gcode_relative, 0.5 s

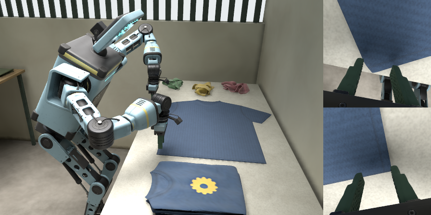R 486 -252 850, 1 0 -100, 1 -100 0, 44. L 364 248 846, 0 0 -100, 1 -100 0, 44. Base. Camera 652 -1358 1540, -13 90 -41, 99 15 0

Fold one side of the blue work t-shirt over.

T1 G91 G1 X-1.5 Y0.2 Z-4.9
T2 G91 G1 X-0.8 Y0.0 Z-5.1
